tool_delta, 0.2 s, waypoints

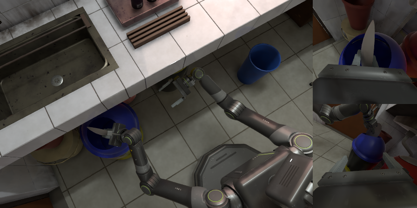R 55 1101 361, -79 26 -56, -61 -51 61, 110. L -274 1118 167, -77 61 17, 19 -3 98, 21. Camera 1623, 0 96 28, 100 0 0

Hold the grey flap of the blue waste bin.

R500500500500502500500 L507496514500496499494
